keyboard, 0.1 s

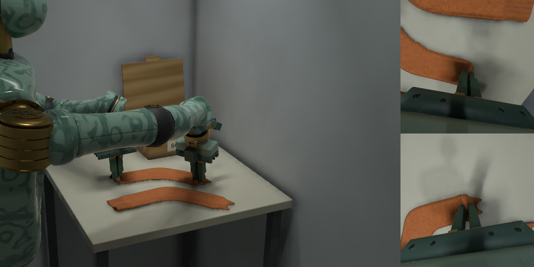R 16 708 1517, 8 98 16, 87 0 -49, 9. L -215 709 1512, 5 100 3, -89 6 -44, 3. Base. Camera 723, 1 35 94, 100 -3 0

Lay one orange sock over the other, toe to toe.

R> d1 r5 s1 x4 L> r5 s1
